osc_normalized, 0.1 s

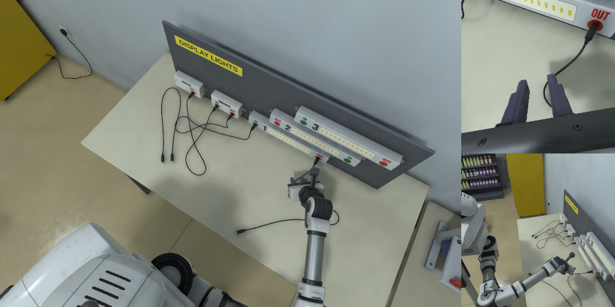R 760 -106 110, 46 46 -76, 71 -70 0, 27. Base. Camera 349 -134 1116, 31 26 -91, 63 -77 -1

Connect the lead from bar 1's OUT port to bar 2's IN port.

[-0.095, 0.022, -0.017, 0.006, -0.005, 0.190, 0.52, 0.000, 0.000, 0.000]
